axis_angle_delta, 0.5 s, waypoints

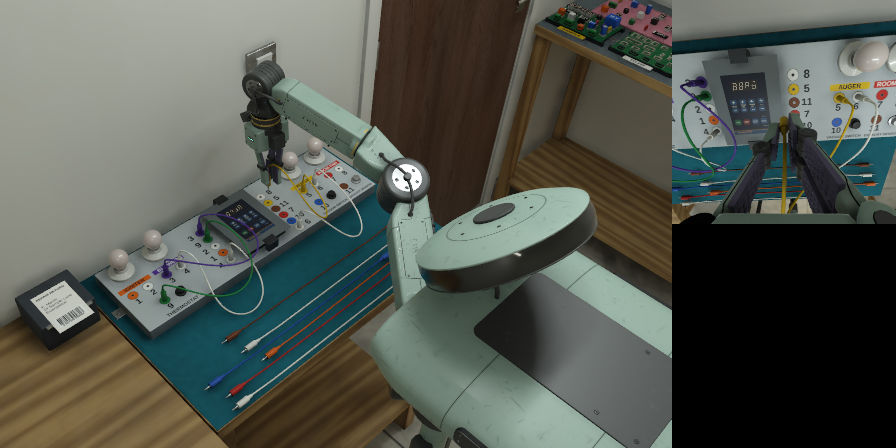R 804 -144 1010, -6 1 -100, -8 -100 -1, 11. Base. Camera -166 676 2112, 48 -52 -70, -70 -71 5

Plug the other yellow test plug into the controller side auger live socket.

position: 2.8 -1.9 -5.1; rotation: -0.34 0.22 -0.91 1.3; gripper: 0.6
base: 0.0 0.0 0.0
